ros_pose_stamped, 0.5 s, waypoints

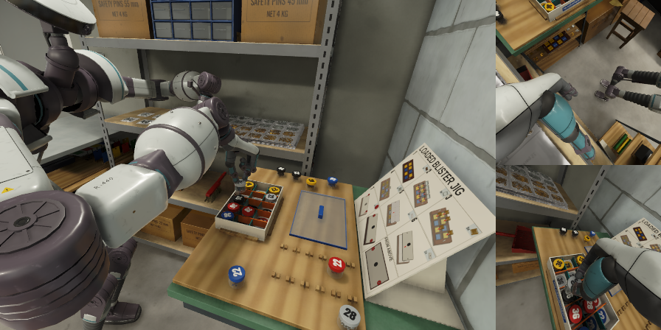R 649 -39 965, -2 4 -100, 90 43 0, 5, tips 21 39 153, 24 73 155, 9 56 79. L 383 348 984, -73 14 -67, -51 53 68, 119, tips 21 14 152, 30 -130 154, 6 -130 154. Base. Camera 645 -735 1352, 3 90 -44, 100 -2 4
right_pose: {position: {x: 0.6493, y: -0.0386, z: 0.9655}, orientation: {x: -0.533, y: -0.846, z: -0.009, w: 0.019}}
right_gripper: {position: 0.0047}
right_thumb: {thumb_x: 0.0214, thumb_y: 0.0391, thumb_z: 0.1535}
right_index: {index_x: 0.0240, index_y: 0.0726, index_z: 0.1549}
right_middle: {middle_x: 0.0090, middle_y: 0.0558, middle_z: 0.0791}
left_pose: {position: {x: 0.3832, y: 0.3480, z: 0.9838}, orientation: {x: 0.413, y: -0.814, z: -0.251, w: 0.322}}
left_gripper: {position: 0.1190}
left_thumb: {thumb_x: 0.0214, thumb_y: 0.0135, thumb_z: 0.1519}
left_index: {index_x: 0.0299, index_y: -0.1296, index_z: 0.1536}
left_middle: {middle_x: 0.0058, middle_y: -0.1301, middle_z: 0.1545}
base: {forward: 0.0000, left: 0.0000, turn_left: 0.000}

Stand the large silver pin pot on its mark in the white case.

right_pose: {position: {x: 0.6612, y: -0.0062, z: 0.9544}, orientation: {x: -0.538, y: -0.842, z: -0.012, w: 0.017}}
right_gripper: {position: 0.0000}
right_thumb: {thumb_x: 0.0223, thumb_y: 0.0437, thumb_z: 0.1519}
right_index: {index_x: 0.0250, index_y: 0.0681, index_z: 0.1536}
right_middle: {middle_x: 0.0090, middle_y: 0.0558, middle_z: 0.0795}
left_pose: {position: {x: 0.3826, y: 0.3479, z: 0.9841}, orientation: {x: 0.414, y: -0.814, z: -0.251, w: 0.323}}
base: {forward: 0.0000, left: -0.0001, turn_left: 0.000}
